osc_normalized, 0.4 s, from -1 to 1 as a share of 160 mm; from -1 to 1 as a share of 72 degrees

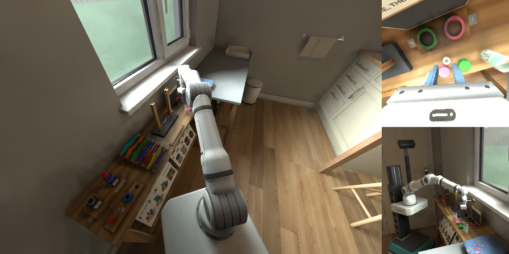R 789 -67 69, 0 0 -100, 60 -80 0, 34. Base. Camera 0 127 643, 65 -20 -73, -29 -96 0

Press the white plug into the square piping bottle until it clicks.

[0.013, 0.003, -0.073, 0.000, -0.001, 0.004, 0.37, 0.000, 0.000, 0.000]
